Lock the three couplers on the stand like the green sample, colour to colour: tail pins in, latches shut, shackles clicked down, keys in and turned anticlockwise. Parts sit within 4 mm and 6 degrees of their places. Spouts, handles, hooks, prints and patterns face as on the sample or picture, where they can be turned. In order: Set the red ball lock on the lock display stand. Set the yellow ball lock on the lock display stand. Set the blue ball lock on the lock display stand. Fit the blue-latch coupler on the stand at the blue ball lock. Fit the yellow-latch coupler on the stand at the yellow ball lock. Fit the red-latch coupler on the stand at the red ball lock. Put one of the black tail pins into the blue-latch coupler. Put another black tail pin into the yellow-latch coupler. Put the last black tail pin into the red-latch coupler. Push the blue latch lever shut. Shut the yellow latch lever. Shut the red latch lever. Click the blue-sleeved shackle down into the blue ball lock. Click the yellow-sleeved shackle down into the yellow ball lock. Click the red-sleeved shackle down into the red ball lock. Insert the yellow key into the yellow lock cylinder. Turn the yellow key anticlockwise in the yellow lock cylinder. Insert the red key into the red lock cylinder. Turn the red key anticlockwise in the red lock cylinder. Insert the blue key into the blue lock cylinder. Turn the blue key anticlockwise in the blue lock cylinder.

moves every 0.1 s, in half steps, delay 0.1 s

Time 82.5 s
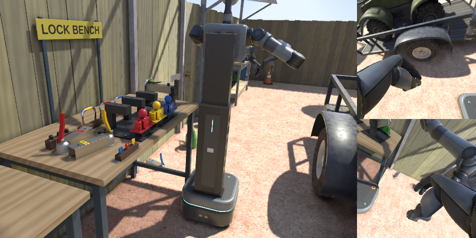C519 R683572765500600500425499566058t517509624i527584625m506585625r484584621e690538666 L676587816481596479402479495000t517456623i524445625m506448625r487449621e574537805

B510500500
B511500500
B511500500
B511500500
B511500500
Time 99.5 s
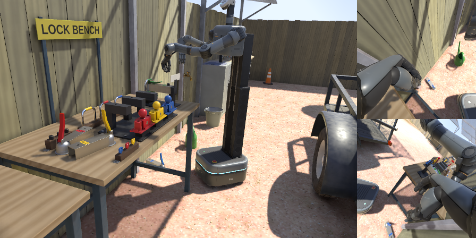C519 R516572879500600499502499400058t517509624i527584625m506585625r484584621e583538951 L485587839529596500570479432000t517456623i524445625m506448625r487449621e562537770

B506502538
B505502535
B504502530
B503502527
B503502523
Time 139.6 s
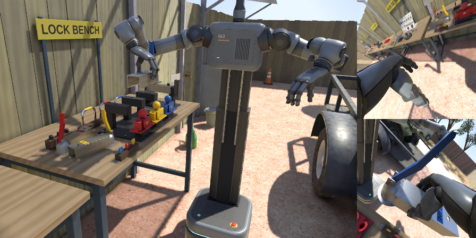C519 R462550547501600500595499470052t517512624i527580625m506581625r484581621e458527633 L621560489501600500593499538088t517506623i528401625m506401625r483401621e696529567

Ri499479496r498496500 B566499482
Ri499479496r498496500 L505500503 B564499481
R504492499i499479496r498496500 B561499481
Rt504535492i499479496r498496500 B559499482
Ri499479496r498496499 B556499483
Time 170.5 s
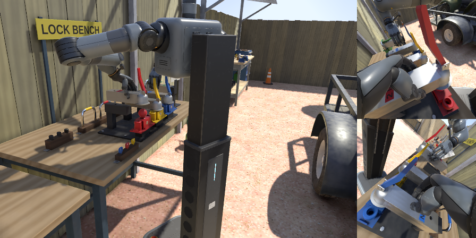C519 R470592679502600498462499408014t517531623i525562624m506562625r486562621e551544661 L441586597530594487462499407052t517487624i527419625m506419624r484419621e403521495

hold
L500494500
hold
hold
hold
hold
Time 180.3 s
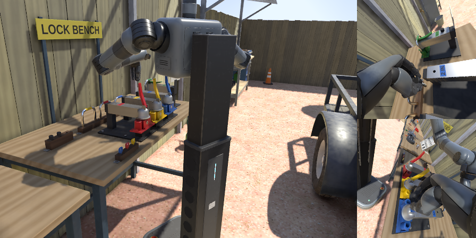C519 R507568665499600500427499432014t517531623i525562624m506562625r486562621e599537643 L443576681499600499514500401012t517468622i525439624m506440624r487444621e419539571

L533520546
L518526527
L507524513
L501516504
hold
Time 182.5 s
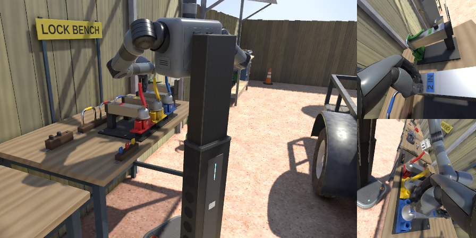C519 R507568665499600500427499432014t517531623i525562624m506562625r486562621e599537643 L448597687498600503514504401013t518469623i525439624m506441624r487444621e429545574

Lt502479493i499515495
Lt503476491i499517493m500507497
L500502500t502481493i499513495m500506497
Lt501494498i500505498m500502499
L500500500t500501500i500499500m500499500r500499500
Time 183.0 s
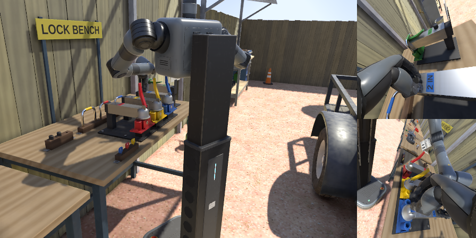C519 R507568665499600500427499432014t517531623i525562624m506562625r486562621e599537643 L448597687498600503514504401014t517470622i525438624m506440624r487444621e428544574

Lt501502500i500499500m500499500r500498500
Lt501502500i500498500m500498500r500497500
Lt500502500i500498500m500498500r500497500
Lt500506500i501493500m500492500r499493500
Lt499513501i501488500m500487500r498483500
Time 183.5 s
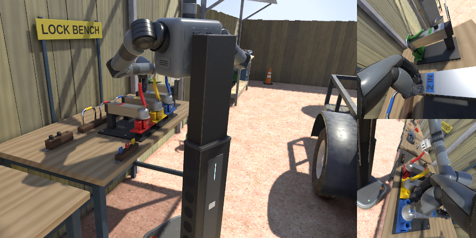C519 R507568665499600500427499432014t517531623i525562624m506562625r486562621e599537643 L448597687498600503514504401020t518473622i525435625m506436624r486440621e428544574

L500496498t499520501i501485500m500485501
L500478498t499519500m500488500
L495458497t500508500m500493500r499492500
L483442479500502500500t500498500m500497500
L470440456500506500500
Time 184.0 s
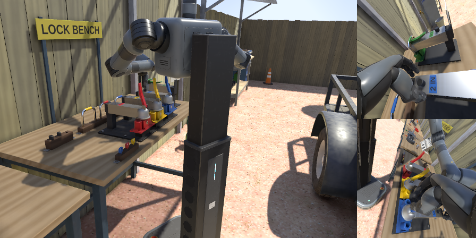C519 R507568665499600500427499432014t517531623i525562624m506562625r486562621e599537643 L447589686498600504513504401054t517491623i527420625m506420624r485421621e425543573

L451456429500510500500t500496500
L434476408500514500500t500498500e431496411
L428494397498516498500e432492396
L427506395498520498500e441488392
L430514397498522500500e451484390
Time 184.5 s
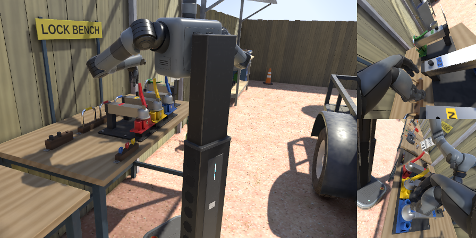C519 R507568665499600500427499432014t517531623i525562624m506562625r486562621e599538643 L430583662499600504500504400050t517487623i527420625m506420624r484420621e408541549

L430518397498524500500
L430520397498526498500
L431520401498526498500
L431520401498526500500
L433522402498528500500
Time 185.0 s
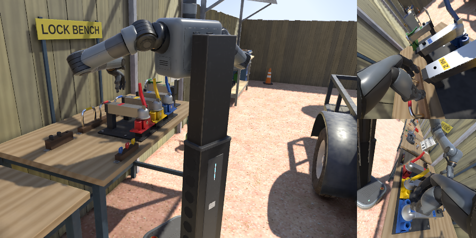C519 R507568665499600500427499432014t517531623i525562624m506562625r486562621e599538643 L412588635499600503476503403050t517487623i527420625m506420624r484420621e399532522

L433520404498528498500
L436520408498528498500
L434518408498526500500
L432520407496526501500
L434520406496528501500
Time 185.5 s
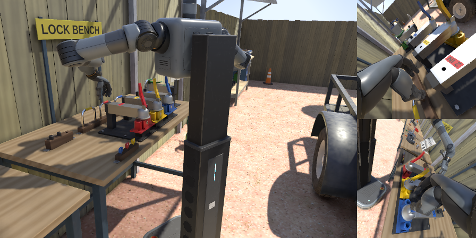C519 R507568665499600500427499432014t517531623i525562624m506562625r486562621e599538643 L394593609499600501452501412050t517487623i527420625m506420624r484420621e399522505

L433520404498528500500
L433520402498526498500e506484474
L431520401498524498500e506486480
L431522401498522500500e503492487
L431524403498522500500
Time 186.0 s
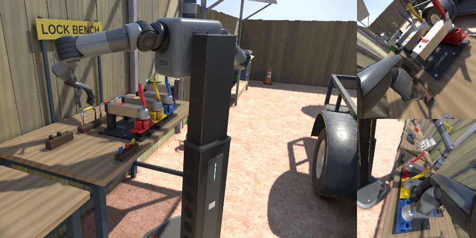C519 R507568665499600500427499432014t517531623i525562624m506562625r486562621e599537643 L375598583500600501433500426050t517487623i527420625m506420624r484420621e401518498

L431528401498520500500
L433530404498518500500
L442534417498514500500
L451538429498510500500
L461540445498506500500
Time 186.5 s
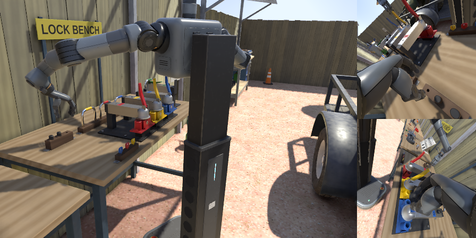C519 R507568665499600500427499432014t517531623i525562624m506562625r486562621e599538643 L359607559500600500422500437050t517487623i527420625m506420624r484420621e401523500

L473538461498504500500
L485534477
L493526489
L497514497498500502500
L500504500
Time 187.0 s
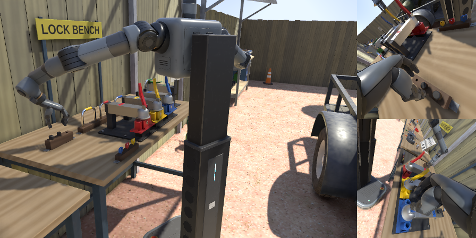C519 R507568665499600500427499432014t517531623i525562624m506562625r486562621e599538643 L354615553500600499421499439050t517487623i527420625m506420624r484420621e402528504

hold
hold
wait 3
L498500502
hold
hold
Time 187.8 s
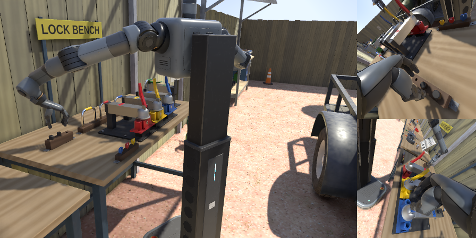C519 R507568665499600500427499432014t517531623i525562624m506562625r486562621e599538643 L354615553499600499421499439050t517487623i527420625m506420624r484420621e401528504

hold
L500512500t500495500i500505500m500505500r500505500
L498526500
L498536502502502500500t500495500m500505500r500505500
L498536502t500496500i500505500m500505500r501506500
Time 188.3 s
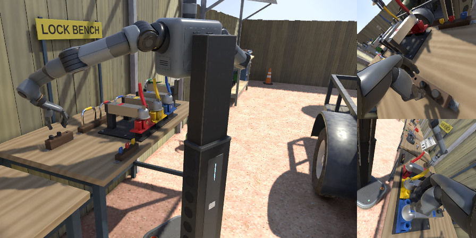C519 R507568665499600500427499432014t517531623i525562624m506562625r486562621e599538643 L354619553500600499421499439042t517483623i526424625m506424624r485424621e402531507

L498532502t500496500i500505500m500505500r501506500
L498524500i500505500m500505500r501506500
L500518500t500496500i500505500m500505500r501506500
L502512500t500496500i500505500m500505500r501506500
L500506500t500496500i500505500m500505500r501506500
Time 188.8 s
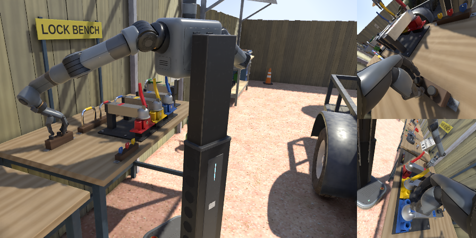C519 R507568665499600500427499432014t517531623i525562624m506562625r486562621e599538643 L354626554500600500421500439029t517478623i525432625m506432624r486434621e402535512

Lt500496500i500505500m500505500r501506499
L500500500t500496500i500505500m500505500r501506499
Lt500496500i500505500m500505500r501506500
Lt500496500i500500499m500505500
Lt500496500i500499500m500499500r500505500
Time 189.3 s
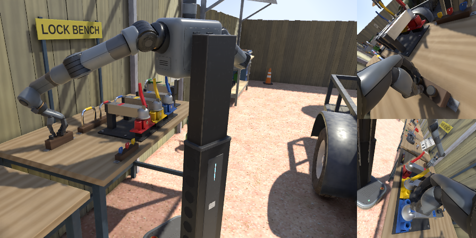C519 R507568665499600500427499432014t517531623i525562624m506562625r486562621e599538643 L354626554500600500421500439018t517473624i525437625m506438625r486442621e402535512

Lt500495500m500499500r501506500
Lt500495499i500503500m500503499r500500499
Lt501484495i499511497m500509497r500498500
Lt502479492i499514495m500511496
L500488500e496486493
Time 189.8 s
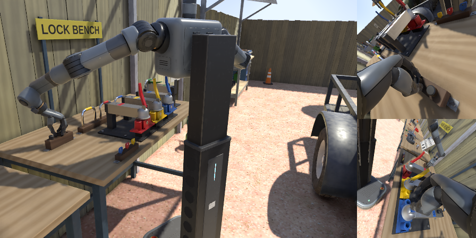C519 R507568665499600500427499432014t517531623i525562624m506562625r486562621e599538643 L354626554500600500421500439013t517468623i525437625m506439625r487444621e402535512

L500468500t502479492i499514495m500510496r500501500
L500442500
L502418502t503478492i499514495m500511496
L513402513
L533398536t503475490i499516494m500512495
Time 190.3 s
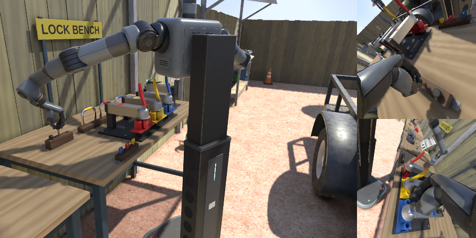C519 R507568665499600500427499432014t517531623i525562624m506562625r486562621e599537643 L354612554499600500421499439012t517468623i525438624m506439625r487445621e401525502

L550408558t504472488i499518494m500512495e499440467
L562426576t504470487i498518493m500513494
L571442589
L576456594t504473489i499517494m500512495
L578464593t503477491i499515494m500511495
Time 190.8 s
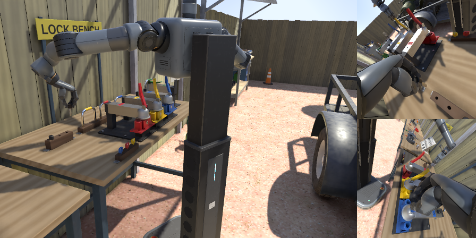C519 R507568665499600500427499432014t517531623i525562624m506562625r486562621e599537643 L372590575499600499421499439012t517467623i525438625m506439625r487445621e401514497

L581466595t503480493i499513496m500510496
L579468595t503478492i499514495m500511495e489508531
L579472597t503479493i499513496m500510496e487512542
L579474597e487518550
L581476597i499513495e488522556
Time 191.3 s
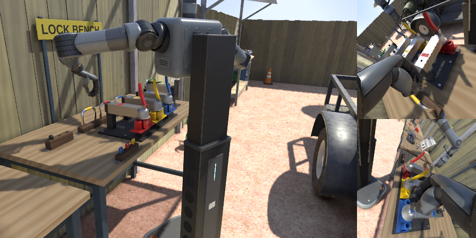C519 R507568665499600500427500432014t517531623i525562624m506562625r486562621e599537643 L392583599499600500421499439013t517468623i525438625m506439625r487445621e398517507

L581476595
L581476597t504476490i499515494m500511495
L579480595t504477491i499514495
L579484597t504474490i499515495
L576490592t504471488i499517493m500512494
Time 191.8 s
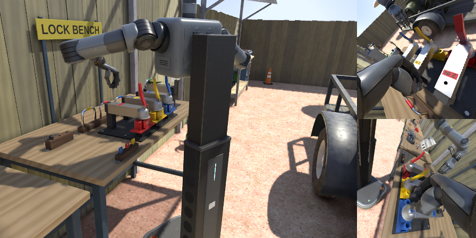C519 R507568665499600500427500432014t517531623i525562624m506562625r486562621e599537643 L414577626499600500421499439012t517468623i525438624m506440625r487445621e396524528

L570498583t504470487i499518493m500513494e510514580
L558508567e511508567
L545518553
L531524536
L516526517
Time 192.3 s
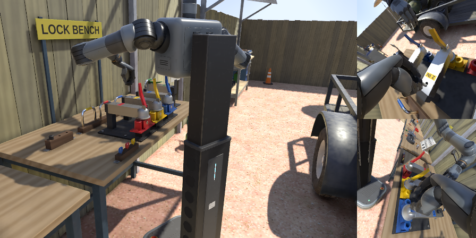C519 R507568665499600500427499432014t517531623i525562624m506562625r486562621e599537643 L430579645499600500421499439012t517467623i525438624m506440625r487445621e400528545

L506520507t504473489i499517494m500512495
Lt503480493i499513496m500510496
hold
Li499513495
hold
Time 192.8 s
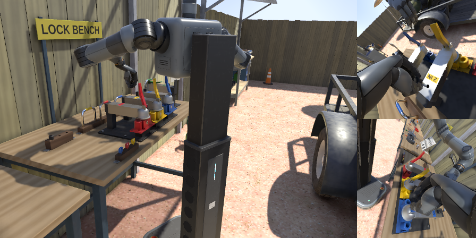C519 R507568665499600500427499432014t517531623i525562624m506562625r486562621e599537643 L431582647499600500421500439012t517468623i525438625m506439625r487445621e401529546

hold
L500508500502500500500
L500518500506500499500
L500528500
L500532500
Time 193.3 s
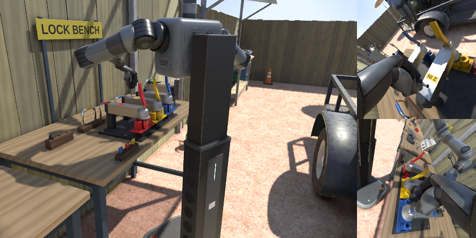C519 R507568665499600500427499432014t517531623i525562624m506562625r486562621e599537643 L431585647500600503421502439012t517468623i525438624m506440625r487445621e401531545

L500536500
L500538500
L500536500
L500530498
L500522498
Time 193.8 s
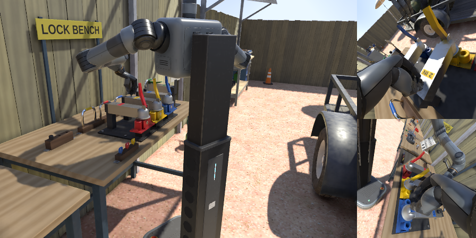C519 R507568665499600500427499432014t517531623i525562624m506562625r486562621e599537643 L431594647500600503421502439012t517468623i525438624m506440625r487445621e403535545

L500514500
L500508500
Lt503478492i499514495m500511495
Lt504475490i499516494m500512494
Lt504472488i499517493m500513494
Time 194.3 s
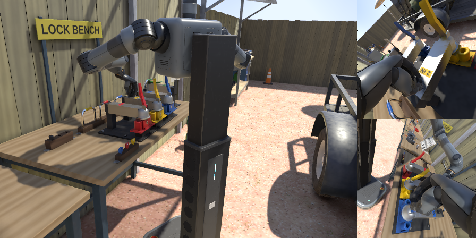C519 R507568665499600500427499432014t517531623i525562624m506562625r486562621e599537643 L431597647500600503421502439012t517468623i525438624m506440625r487445621e404536546

Lt503477491i499514495m500510495
L500502498t501492498i500505499m500503499
Lt500501500i500499500m500499500r500499500
Lt500502500i500499500m500499500r500498500
Lt500502500i500498500m500498500r500497500
Lt500502500i500498500m500498500r500497500
L500500500t500505500i501494500m500493500r499493500
Lt500512500i501489500m500486499r499484500
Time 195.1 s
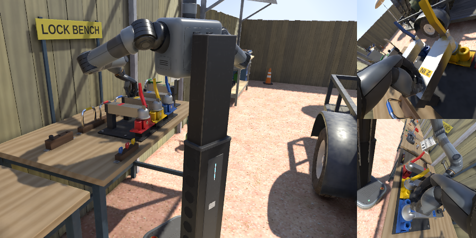C519 R507568665499600500427499432014t517531623i525562624m506562625r486562621e599537643 L431597647500600503421501439020t517471623i525434625m506436625r486441621e404536546

L500496500t500519500i501485500m500485499r498479500
L500478498t500518500i501490500m500488500
L497456495t500509500
L483440477500498500500t500501500m500498500
L465440453500494500500t500497500e474466448
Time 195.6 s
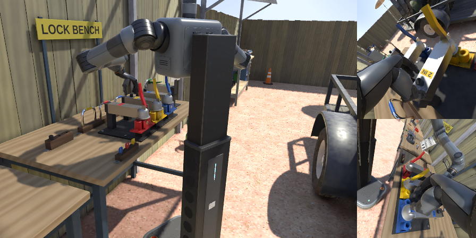C519 R507568665499600500427499432014t517531623i525562624m506562625r486562621e599537643 L431590646500600503421502439053t517490623i527420625m506420625r484420621e401533543

L442460425500492498500e474466422
L428484406500490498500e482472404
L422502399498488500500e492474399
L422514399498486500500e498470402
L424520400498486498500
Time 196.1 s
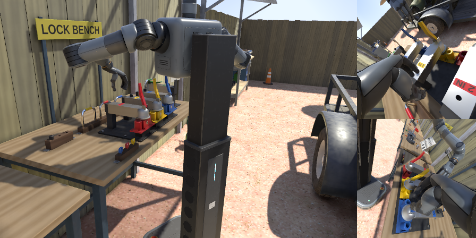C519 R507568665499600500427499432014t517531623i525562624m506562625r486562621e599537643 L411585620499600503428501431050t517487623i527420625m506420624r484420621e397524517

L424524400498484498500
L422526401498482500500
L422526401498482500500
L422528399498482500500
L424528400498482500500e516460453
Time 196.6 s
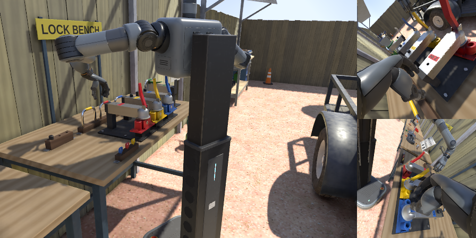C519 R507568665499600500427499432014t517531623i525562624m506562625r486562621e599537643 L392591596500600502439501421050t517487623i527420625m506420624r484420621e401515496

L425526402498482500500
L423524403498482500500
L422528401498484500500
L424530400498486500500
L425532404498486500500
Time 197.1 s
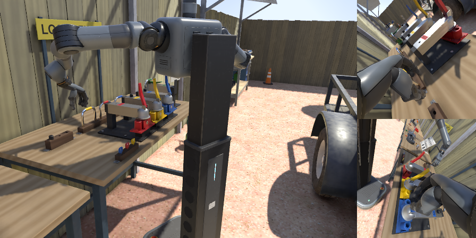C519 R507568665499600500427499432014t517531623i525562624m506562625r486562621e599537643 L371598569499600501452500412050t517487623i527420625m506420624r484420621e406509487

L428536408498488498500e505512495
L436540416498490500500e500522502
L445540428498492500500e499532506
L457540444e500534510
L468540460500498500500
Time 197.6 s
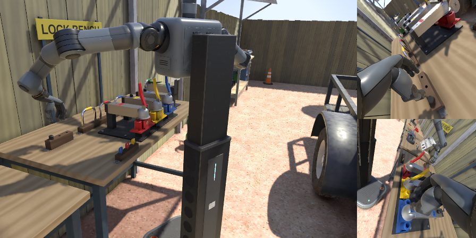C519 R507568665499600500427499432014t517531623i525562624m506562625r486562621e599537643 L353608546500600500461500408050t517487623i527420625m506420624r484420621e406516488

L481536478
L492528490
L497516497498498502500
hold
hold
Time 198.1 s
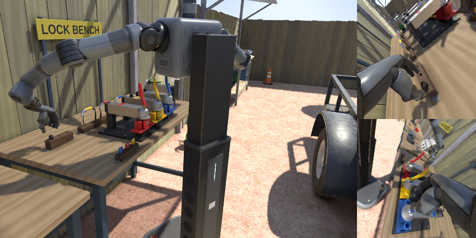C519 R507568665499600500427499432014t517531623i525562624m506562625r486562621e599537643 L350615542499600500462499407050t517487623i527420625m506420624r484420621e406521490

hold
hold
L500514500t500497500i500503500m500502500r500503500
L500528502t500495500i500505500m500505500r500505500
L500534502500502498500
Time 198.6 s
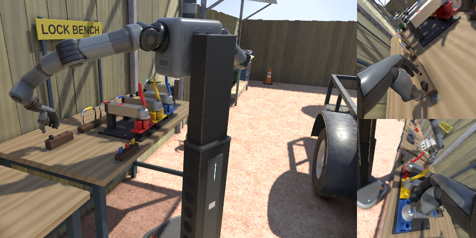C519 R507568665499600500427499432014t517531623i525562624m506562625r486562621e599537643 L350618541499600499462499407046t517485623i526423625m506422624r485422621e406524491

L500532502t500496500i500505500m500505500r500505500
L500530502t500496500i500505500m500505500r500505500
L500524500i499505500m500505500r500505500
L500518500t500497500i499505500m500505500r500505500
L500512500t500496500i499506500m500505500r500505500
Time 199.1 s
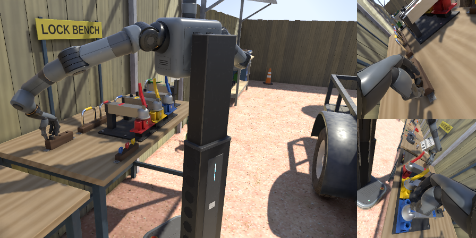C519 R507568665499600500427499432014t517531623i525562624m506562625r486562621e599537643 L350625542500600499462499408034t517480623i526429625m506429624r485429621e406530495

L500506500i499506500m500505500r500505500
Lt499496500i499506500m500505500r500505500
Lt499496500i499506500m500505500r500505500
Lt500496500i499506500m500505500r500505500
Lt500496500i500501499m500505500r500505500
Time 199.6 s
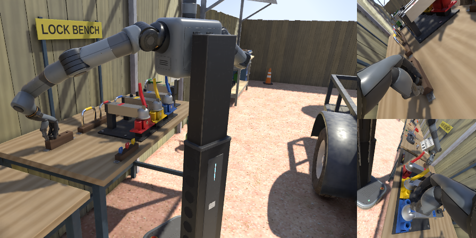C519 R507568665499600500427499432014t517531623i525562624m506562625r486562621e599537643 L350626542500600499461499408021t517475623i525438625m506436624r486436621e406530496

Lt500496500i500500499m500499500r500505500
Lt500496500m500499500r500505500
Lt500495500r500505500
Lt500495500r500505500
Lt501495499i500503499m500502499r500499500
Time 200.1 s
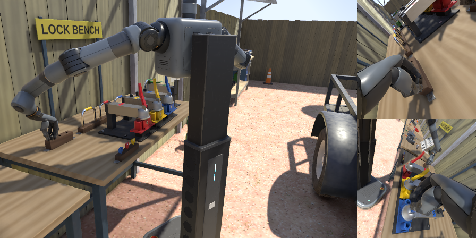C519 R507568665499600500427499432014t517531623i525562624m506562625r486562621e599537643 L350626542500600499462499408016t517469624i525437625m506436625r487444621e406530496

L500488500t502483495i499510497m500506498r500498500
L500468500t503472488i499517494m500510496
L502442502t504470487i499518493m500511496
L507420505t504470487i498519493m500512496r500501500e497434468
L521408520500500500500m500513495
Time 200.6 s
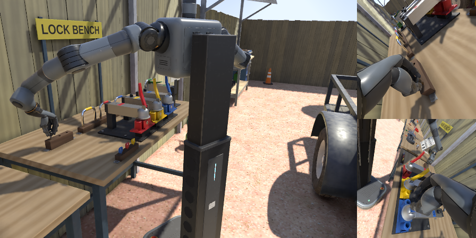C519 R507568665499600500427499432014t517531623i525562624m506562625r486562621e599537643 L350618542500600499462499408012t516466623i525438624m506436625r486443621e406521490

L542408542t505472487
L563420562
L574430574
L581444578
L583452580
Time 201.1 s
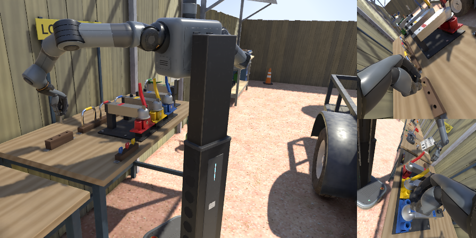C519 R507568665499600500427499432014t517531623i525562624m506562625r486562621e599537643 L364596556499600499462499408012t515466623i525439625m506436625r487444621e408501484

L584456582
L584460584
L584462584
L586462583
L586466581
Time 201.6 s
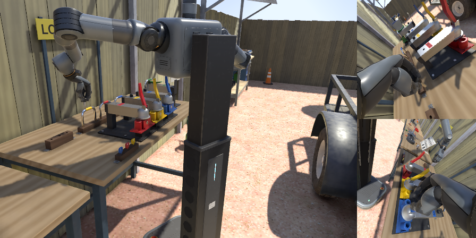C519 R507568665499600500427499432014t517531623i525562624m506562625r486562621e599537643 L390583581499600499462499408012t515466622i525439625m506436625r487444621e407497485

L584472582
L579476579e479540527
Re498500500 L572484572t507472488m500514494e479544533
L561496560
L550508548
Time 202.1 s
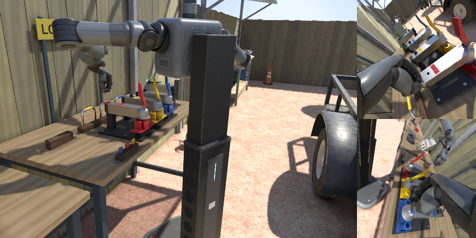C519 R507568665499600500427499432014t517531623i525562624m506562625r486562621e599537643 L409578600499600499462499408012t516466623i525439625m506437625r487444621e402509493

L534516531
L520522518
L508520506
hold
L500502500
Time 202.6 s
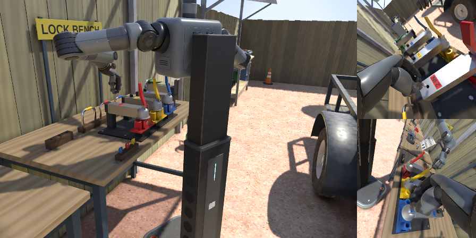C519 R507568665499600500427499432014t517531623i525562624m506562625r486562621e599537643 L416582606499600500462499408012t517466623i525439625m506437625r487444621e401516497

hold
hold
hold
L500506498504500501500
L500516498508500500500
L502526498506500501500
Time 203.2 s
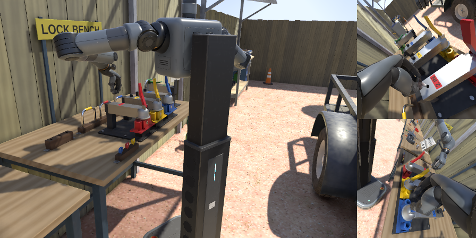C519 R507568665499600500427499432014t517531623i525562624m506562625r486562621e599538643 L416583606499600502462501408012t517466623i525439625m506437625r487444621e401516496

L500532498
L500536498
L500538500
L500536502
L500530500
